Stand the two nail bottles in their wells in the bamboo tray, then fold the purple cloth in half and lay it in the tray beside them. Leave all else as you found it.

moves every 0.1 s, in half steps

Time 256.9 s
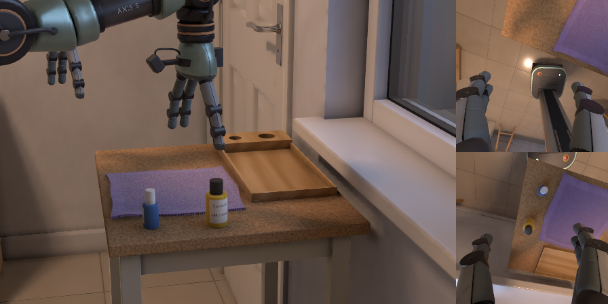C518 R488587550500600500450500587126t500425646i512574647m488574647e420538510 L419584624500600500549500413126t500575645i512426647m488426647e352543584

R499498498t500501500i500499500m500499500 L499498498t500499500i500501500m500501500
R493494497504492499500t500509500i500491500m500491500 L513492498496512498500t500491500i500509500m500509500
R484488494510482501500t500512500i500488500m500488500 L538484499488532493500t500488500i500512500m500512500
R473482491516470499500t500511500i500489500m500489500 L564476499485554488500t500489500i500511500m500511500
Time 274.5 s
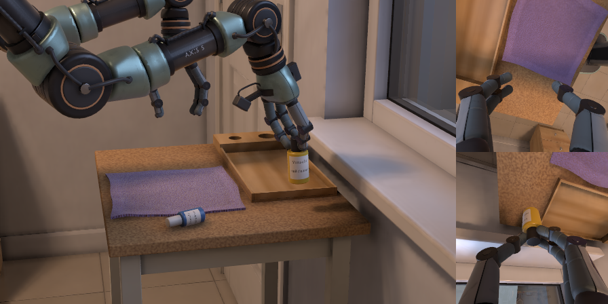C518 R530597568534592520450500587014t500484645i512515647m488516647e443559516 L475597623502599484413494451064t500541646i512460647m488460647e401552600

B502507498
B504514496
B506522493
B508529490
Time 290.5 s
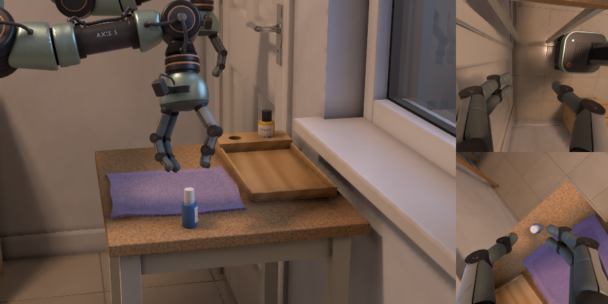C518 R483602552507593464411522541046t500468646i512531647m488531647e400551562 L482597722497599485402494479064t500541646i512460647m488460647e405552723

R493502490540514488500
R495504489540514488500
R495504489538514489500
R493504490538516489500
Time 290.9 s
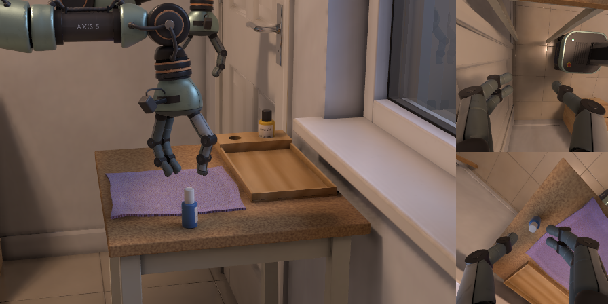C518 R483603550513599491418515556046t500468646i512531647m488531647e396539549 L482597722497599485402494479064t500541646i512460647m488460647e405552723

R493504490539516491500
R495502489539514491500
R496502491532512494500
R496500493524508496500
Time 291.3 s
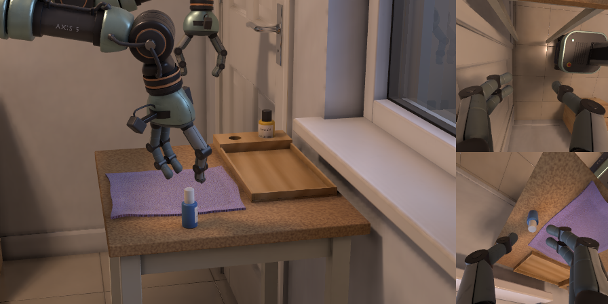C518 R482604548519597516426503567046t500468646i512531647m488531647e393530543 L482597722497599485402494479064t500541646i512460647m488460647e405552723

R496498498512504497500
hold
R497496502500500500500
hold
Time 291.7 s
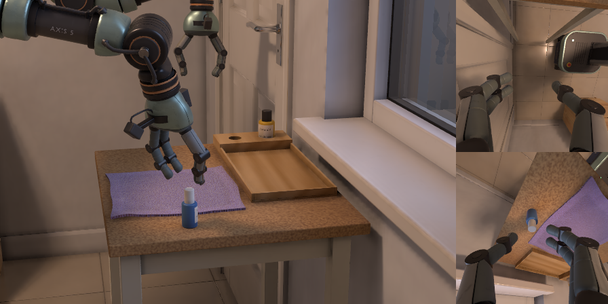C518 R482604547520596521427500569046t500468646i512531647m488531647e393529542 L482597722497599485402494479064t500541646i512460647m488460647e405552723

R497498502
hold
hold
R502510503t500506500i500495500m500494500
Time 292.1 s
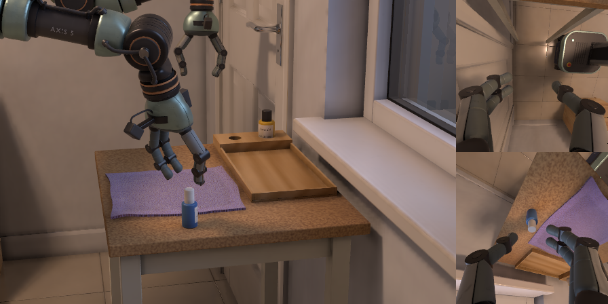C518 R482605547520596521427500569045t500468646i512531647m488531647e393529542 L482597722497599485402494479064t500541646i512460647m488460647e405552723

R508524505
R506530506t500506500i500495500m500494500
R503528505500500500500t500506500i500495500m500494500
R499526503t500506500i500495500m500494500
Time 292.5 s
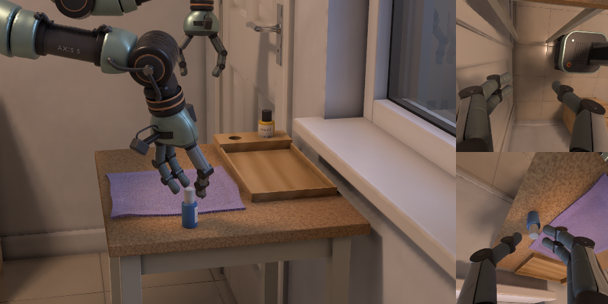C518 R484612548520596522427500568031t500476646i512525647m488523647e395537547 L482597722497599485402494479064t500541646i512460647m488460647e405552723

R498522501t500506500i500495500m500494500
R498510501t500506500i500495500m500494500
Rt500506500i500495500m500494500
Rt500506500i500495500m500494500
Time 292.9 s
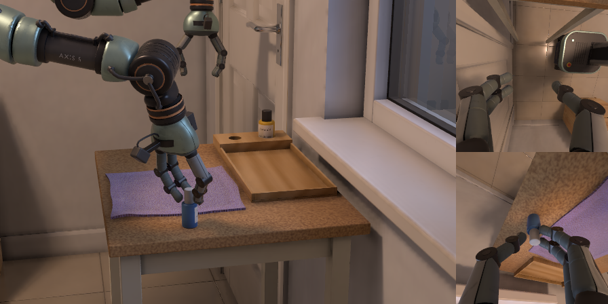C518 R484614548520596522427500569017t500483646i512519647m488516647e396539549 L482597722497599485402494479064t500541646i512460647m488460647e405552723

Rt500506500i500495500m500494500
Rt500506500i500495500m500494500
Rt500506500i500495500m500493500
Rt500500499i500495500m500499499
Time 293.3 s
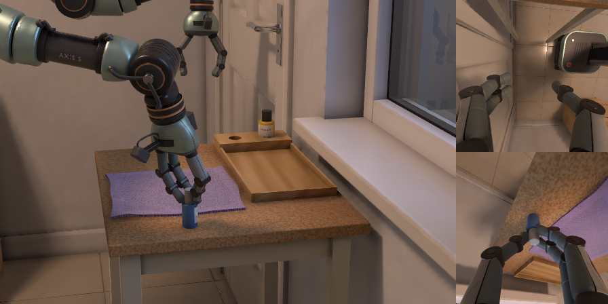C518 R484614548520596521427500569008t500488647i512515647m488512648e396539549 L482597722497599485402494479064t500541646i512460647m488460647e405552723

Rt500504498i500498499m500495498
R497494502t500509496i500495498m500493497
R497472502t500512495i500494497m500491496
R498446504t500509496i500495498m500493497
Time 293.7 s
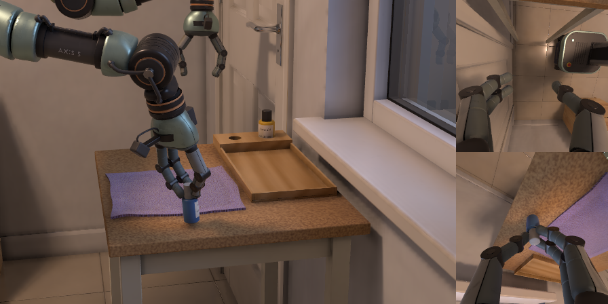C518 R484611548520596521427500569006t500489645i512514647m488511647e395538548 L482597722497599485402494479064t500541646i512460647m488460647e405552723

R501430521500502500500
R505426544500504500500i500494498
R511448572500506500500i500493497
R516476594500506500500
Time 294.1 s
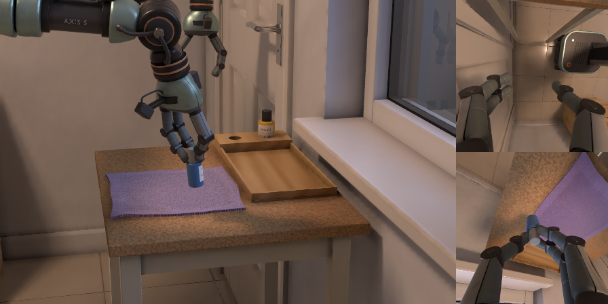C518 R486599560521596520430500571006t500489645i512514647m488511647e395531544 L481597722497599485402494479064t500541646i512460647m488460647e405552723

R521494606500508500500t500508497m500493497
R520500604500510500500
R520500604502510499500
R519500607502508499500t500509496
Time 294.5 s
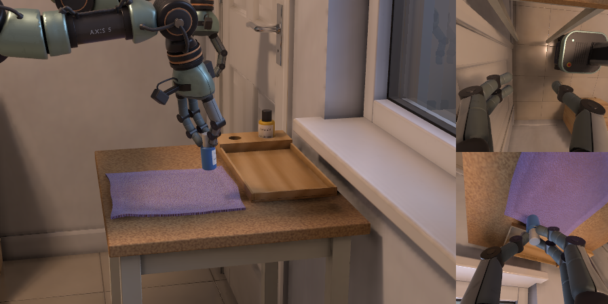C518 R492599583523595519435500576006t500489645i512514646m488511647e399546556 L482597722497599485402494479064t500541646i512460647m488460647e405552723

R519500607500508500500
R519500607500508500500
R519500607500508500500i500493497m500492497
R520500604500508500500t500510496i500492497
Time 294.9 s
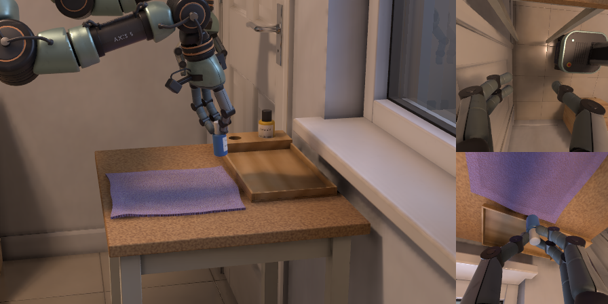C518 R496600605523596518439500580006t500489645i512514646m488511647e405560577 L482597722497599485402494479064t500541646i512460647m488460647e405552723

R518500605500510500500
R518500605500510500500
R517500603499508498500
R519500607499508498500
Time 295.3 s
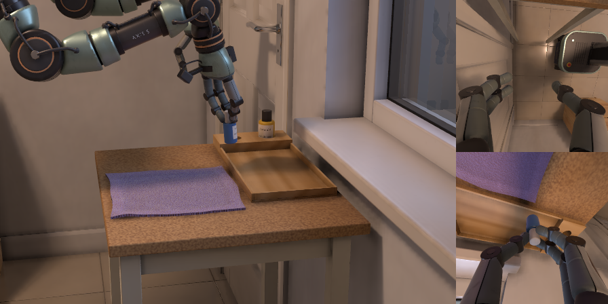C518 R501600628525595516445500584006t500489645i512514646m488511647e411565601 L482597722497599485402494479064t500541646i512460647m488460647e405552722

R520500604500508500500
R519500600500508500500
R514500584500508500500
R509498558
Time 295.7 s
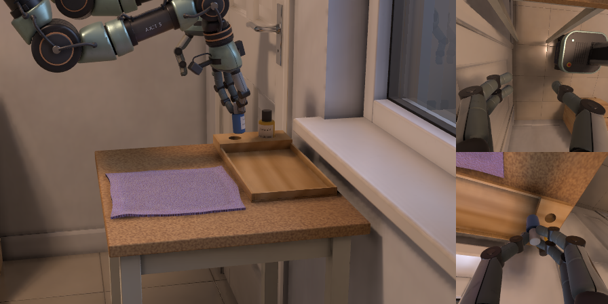C518 R505601648525596515450500587006t500489645i512514646m488511647e414564621 L482597722497599485402494479064t500541646i512460647m488460647e405552722

R504498531501502497500
hold
hold
R498498497500500500500
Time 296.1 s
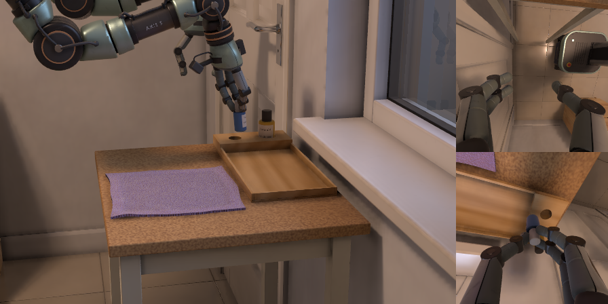C518 R506601650526595515451500587006t500489645i512514646m488511647e415563625 L481597722497599485402494479064t500541646i512460647m488460647e405552722

R498498501
R494502516501500504500
R489508531503500508500
R488512536501500509500
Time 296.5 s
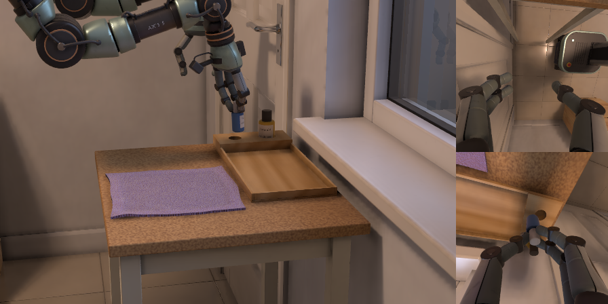C518 R505603655522596516451497587006t500489645i512514646m488511647e415562627 L482597722497599485402494479064t500541646i512460647m488460647e405552723

R489514534500500507500
R493518519501500504500
R497522507
R497524499
